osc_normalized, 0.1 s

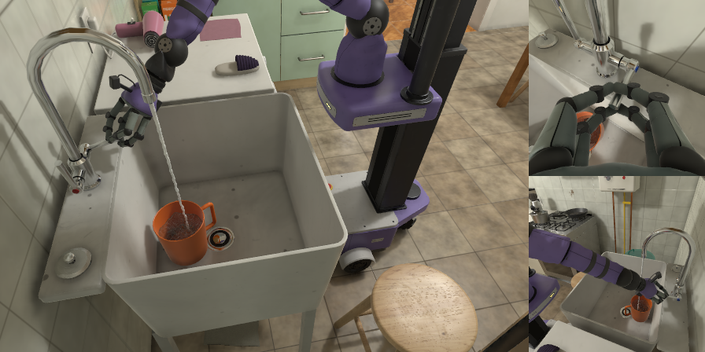R 756 227 369, 66 41 -64, 53 -85 1, 0, tips 18 -10 142, 18 2 141, -18 5 143, -18 -6 143. Camera 509 944 923, -11 -69 -72, -98 18 -2

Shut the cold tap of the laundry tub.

[0.009, -0.005, -0.007, -0.005, 0.006, -0.002, 1.00, 0.000, 0.000, 0.000, 0.000, 0.000, 0.000, 0.000, -0.002, -0.007, 0.000, 0.002, -0.006]
